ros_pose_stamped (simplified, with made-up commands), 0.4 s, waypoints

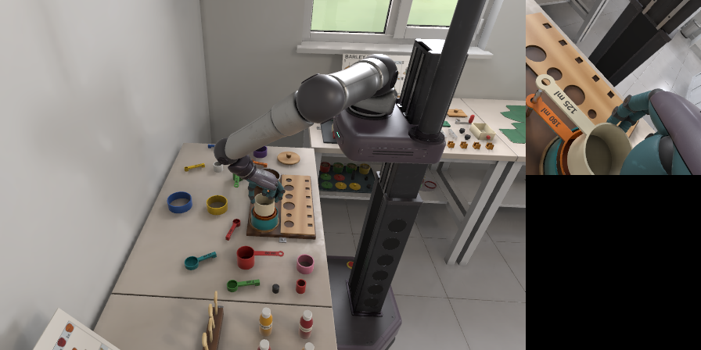R 366 105 120, 0 0 -100, -97 -24 1, 59, tips 15 10 124, 24 84 125, 6 84 125, -10 43 56, -22 42 51. Base. Camera 348 966 845, 2 -81 -59, -100 -4 2
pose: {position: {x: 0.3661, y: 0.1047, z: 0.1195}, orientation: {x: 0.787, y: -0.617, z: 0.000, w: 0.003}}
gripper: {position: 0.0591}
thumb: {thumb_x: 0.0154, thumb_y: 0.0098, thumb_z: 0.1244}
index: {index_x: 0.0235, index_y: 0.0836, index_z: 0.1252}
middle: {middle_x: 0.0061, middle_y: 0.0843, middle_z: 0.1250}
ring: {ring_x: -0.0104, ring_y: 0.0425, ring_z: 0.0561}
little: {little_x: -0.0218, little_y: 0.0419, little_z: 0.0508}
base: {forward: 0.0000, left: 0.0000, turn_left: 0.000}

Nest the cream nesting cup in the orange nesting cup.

pose: {position: {x: 0.3658, y: 0.1025, z: 0.1137}, orientation: {x: 0.787, y: -0.617, z: -0.001, w: 0.003}}
gripper: {position: 0.0441}
thumb: {thumb_x: 0.0163, thumb_y: 0.0282, thumb_z: 0.1223}
index: {index_x: 0.0226, index_y: 0.0737, index_z: 0.1244}
middle: {middle_x: 0.0062, middle_y: 0.0752, middle_z: 0.1233}
ring: {ring_x: -0.0106, ring_y: 0.0428, ring_z: 0.0559}
little: {little_x: -0.0214, little_y: 0.0419, little_z: 0.0507}
base: {forward: -0.0001, left: 0.0001, turn_left: 0.000}
